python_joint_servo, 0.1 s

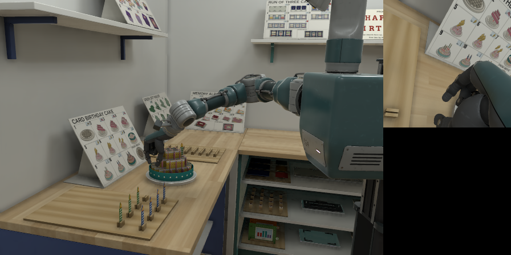R joints 89 79 -103 113 41 -69 85, 516 -395 138, 5 -5 -100, 80 -59 7, 11, tips 15 28 124, 16 64 125, 6 44 74, -10 40 66, -22 39 59. Torso joints 689. Base. Camera 395 751 504, -1 -98 -20, -100 1 2
arm.servo_j([1.547, 1.373, -1.802, 1.976, 0.717, -1.197, 1.480])
arm.gripper.move(0.011)
arm.move_thumb(0.015, 0.028, 0.124)
arm.move_index(0.016, 0.064, 0.125)
arm.move_middle(0.006, 0.044, 0.074)
arm.move_ring(-0.010, 0.040, 0.066)
arm.move_little(-0.022, 0.039, 0.059)
torso.move(0.689)
base.move(0.000, 0.000, 0.000)

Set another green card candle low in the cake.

arm.servo_j([1.583, 1.282, -1.860, 1.986, 0.711, -1.151, 1.481])
arm.move_thumb(0.015, 0.029, 0.124)
arm.move_index(0.015, 0.065, 0.125)
arm.move_little(-0.021, 0.040, 0.059)
torso.move(0.686)
